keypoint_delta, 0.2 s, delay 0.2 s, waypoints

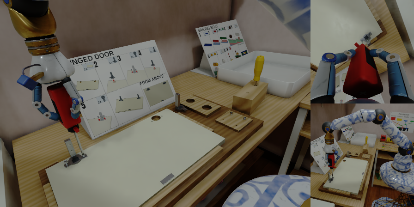R -241 222 401, 0 100 0, -86 0 50, 41, tips 0 -27 145, 23 15 146, -27 16 146. Base. Camera 416, -4 48 88, 100 9 0

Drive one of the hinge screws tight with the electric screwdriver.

R500507499488499508513499492t499524489i464483478m537480476 B500500500
